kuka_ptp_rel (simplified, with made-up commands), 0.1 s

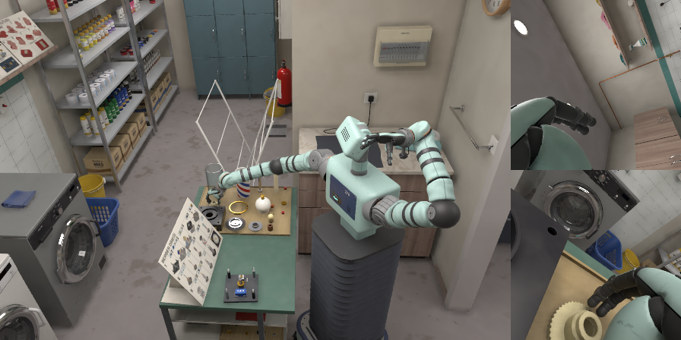R joints 21 58 -14 54 52 -57 59, 462 -660 891, 0 0 -100, 64 -77 0, 46, tips 13 10 104, 20 69 105, 5 69 105. L joints 159 91 -49 124 142 -139 56, 154 255 1630, 81 55 -21, -58 69 -44, 81, tips 13 10 103, 18 -89 104, 3 -90 105. Torso joints 361. Base. Camera 922 1086 2340, -32 -76 -57, -91 42 -6

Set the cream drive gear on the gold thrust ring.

R: PTP_REL {A1 0.00, A2 -0.07, A3 -0.02, A4 -0.10, A5 -0.08, A6 0.12, A7 -0.03}
R: GRIP(46.8)
